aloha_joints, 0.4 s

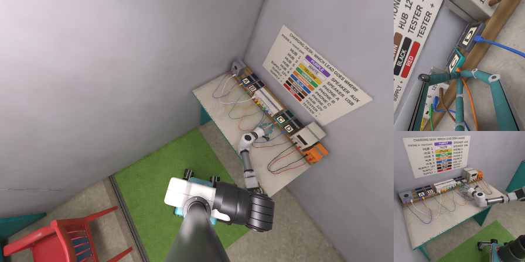R joints 5 19 -22 77 -64 -58 -81, 630 -428 49, 70 -68 -22, -16 16 -97, 0, tips 0 -2 200, 6 5 200, -6 5 201. Torso joints 488. Base. Camera 25 15 1142, 35 9 -93, 24 -97 0
[0.091, 0.323, -0.378, 1.341, -1.112, -1.016, -1.411, 0.00, 0.000, -0.002, 0.200, 0.006, 0.005, 0.200, -0.006, 0.005, 0.201, 0.488, 0.000, 0.000, 0.000]

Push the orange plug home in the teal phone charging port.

[0.083, 0.325, -0.375, 1.351, -1.121, -1.023, -1.408, 0.00, 0.000, -0.008, 0.199, 0.006, 0.004, 0.199, -0.006, 0.004, 0.199, 0.488, 0.000, 0.000, 0.000]
